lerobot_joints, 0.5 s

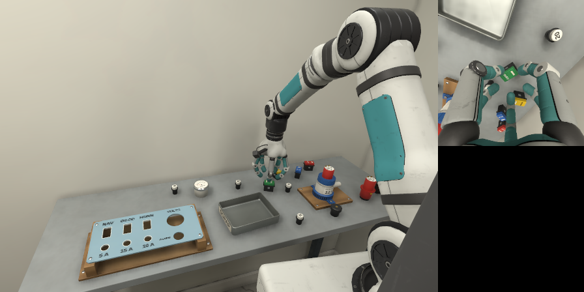R joints -3 31 100 0 49 22, 606 29 77, 0 0 -100, 95 -33 0, 50, tips 0 -33 147, 31 -10 147, 19 26 147, -20 27 147, -31 -10 147. Torso joints 665. Base. Camera -136 349 590, 88 -15 -46, -15 -99 2
{"j1.pos": -2.9, "j2.pos": 30.8, "j3.pos": 100.0, "j4.pos": 0.1, "j5.pos": 49.2, "j6.pos": 21.9, "grip.pos": 31, "thumb_x.pos": 0.0, "thumb_y.pos": -32.9, "thumb_z.pos": 146.7, "index_x.pos": 31.3, "index_y.pos": -10.0, "index_z.pos": 146.9, "middle_x.pos": 19.0, "middle_y.pos": 26.3, "middle_z.pos": 146.6, "ring_x.pos": -19.6, "ring_y.pos": 26.6, "ring_z.pos": 146.9, "little_x.pos": -30.6, "little_y.pos": -9.8, "little_z.pos": 146.9, "t1.pos": 664.7, "forward.pos": 0.0, "left.pos": 0.0, "turn_left.pos": 0.0}

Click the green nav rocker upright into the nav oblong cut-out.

{"j1.pos": -2.6, "j2.pos": 31.9, "j3.pos": 101.0, "j4.pos": 0.0, "j5.pos": 47.2, "j6.pos": 22.6, "grip.pos": 32, "thumb_x.pos": 0.0, "thumb_y.pos": -32.8, "thumb_z.pos": 146.7, "index_x.pos": 31.0, "index_y.pos": -10.3, "index_z.pos": 147.0, "middle_x.pos": 19.8, "middle_y.pos": 26.9, "middle_z.pos": 147.0, "ring_x.pos": -19.8, "ring_y.pos": 26.9, "ring_z.pos": 147.0, "little_x.pos": -31.0, "little_y.pos": -9.9, "little_z.pos": 147.0, "t1.pos": 664.7, "forward.pos": 0.0, "left.pos": 0.0, "turn_left.pos": 0.0}
